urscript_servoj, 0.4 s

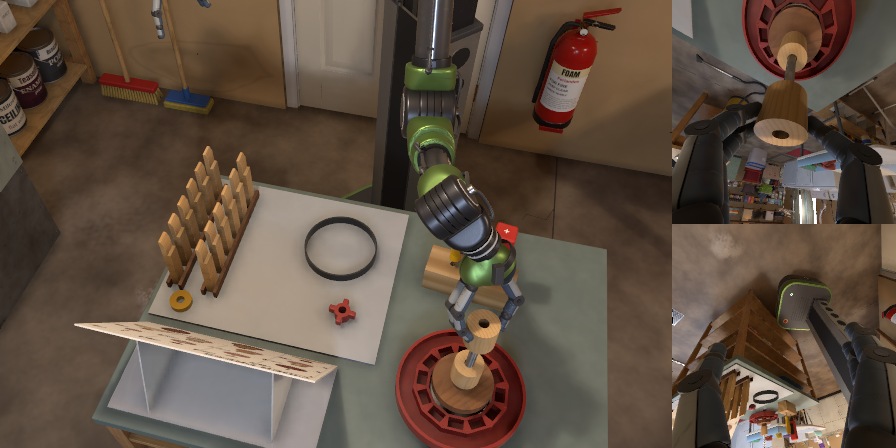R joints 40 0 115 36 -102 144, 389 -378 231, -19 25 -95, -96 -27 12, 126, tips 0 -75 146, 12 74 147, -12 74 147. L joints 56 20 96 -42 -99 -77, 331 742 290, 20 41 -89, -95 32 -7, 44, tips 0 30 145, 12 -30 147, -12 -31 146. Torso joints 837. Base. Camera 802 1046 1233, -32 -51 -80, -85 52 0
servoj([0.6907, 0.0002, 1.9986, 0.6350, -1.7867, 2.5078]) # right
rq_move(0) # right
set_thumb([0.000, -0.075, 0.146]) # right
set_index([0.012, 0.074, 0.147]) # right
set_middle([-0.012, 0.074, 0.147]) # right
servoj([0.9833, 0.3481, 1.6738, -0.7358, -1.7256, -1.3472]) # left
rq_move(167) # left
set_thumb([0.000, 0.030, 0.145]) # left
set_index([0.012, -0.030, 0.147]) # left
set_middle([-0.012, -0.031, 0.146]) # left
set_torso([0.837])
set_base([0.000, 0.000, 0.0000])

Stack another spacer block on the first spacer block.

servoj([0.9926, 0.3607, 1.6408, -0.7156, -1.7405, -1.3609]) # left
rq_move(197) # left
set_thumb([0.000, 0.015, 0.141]) # left
set_index([0.012, -0.018, 0.144]) # left
set_middle([-0.012, -0.017, 0.143]) # left
set_base([0.000, 0.000, 0.0002])
